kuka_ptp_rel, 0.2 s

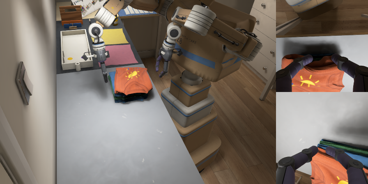R joints 116 6 -129 59 -45 47 -91, 537 -102 890, 3 35 -94, -34 -88 -34, 14, tips 0 -15 146, 0 15 146. L joints 125 -13 -94 116 -71 10 112, 265 -15 882, 20 -7 -98, 33 94 0, 36, tips 0 27 146, 0 -26 146. Torso joints 388. Base. Camera 946 727 1584, -45 -61 -65, -82 57 4

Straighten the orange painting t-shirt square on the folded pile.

R: PTP_REL {A1 1.48, A2 2.95, A3 3.43, A4 6.89, A5 -3.02, A6 -6.26, A7 6.09}
R: GRIP(52.7)
R: SET_thumb({thumb_x 0.0, thumb_y -20.6, thumb_z 0.0})
R: SET_index({index_x 0.0, index_y 21.0, index_z 0.0})
L: PTP_REL {A1 0.56, A2 2.13, A3 -1.49, A4 -0.81, A5 2.46, A6 0.38, A7 -9.17}
L: GRIP(75.4)
L: SET_thumb({thumb_x 0.0, thumb_y 20.6, thumb_z 0.0})
L: SET_index({index_x 0.0, index_y -21.0, index_z 0.0})
